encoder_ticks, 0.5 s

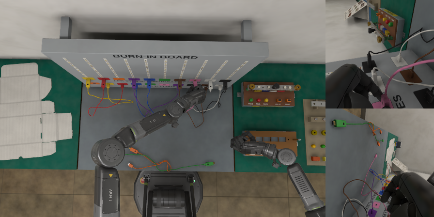R joints 10 75 -30 104 135 -45 -150, 410 -295 163, 73 34 -59, -43 90 0, 16, tips 17 25 106, 17 69 108, 7 44 74, -10 40 66, -21 39 60. L joints 90 6 -120 69 19 -11 24, 627 -98 185, 79 -6 -61, 6 100 -1, 3, tips 19 -34 124, 16 -60 126, 7 -45 62, -10 -43 55, -22 -42 50. Torso joints 383. Base. Camera 384 61 1275, 13 -1 -99, 1 -100 1
2158,2904,1712,3227,3589,1532,346,16,17,25,106,17,69,108,7,44,74,-10,40,66,-21,39,60,3068,2121,686,2833,2262,1924,2318,3,19,-34,124,16,-60,126,7,-45,62,-10,-43,55,-22,-42,50,383,0,0,2048

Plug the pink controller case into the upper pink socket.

2161,2902,1710,3225,3586,1531,348,16,17,25,106,17,69,108,7,44,74,-10,40,65,-21,39,61,3102,2099,633,2807,2328,1964,2333,0,18,-64,110,22,-27,109,7,-45,63,-10,-43,56,-22,-42,51,383,0,0,2048
